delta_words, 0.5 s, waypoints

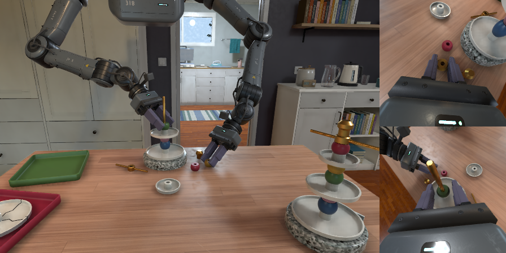R -80 220 726, 66 64 -39, -51 0 -86, 45. L 66 335 690, -59 64 -49, -63 0 77, 28. Base. Camera 1186, 0 30 95, 100 -1 0

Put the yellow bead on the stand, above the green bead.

R left 12 up 18 away 5 L left 3 up 24 away 1 tipaway 0 close 16 B500500500
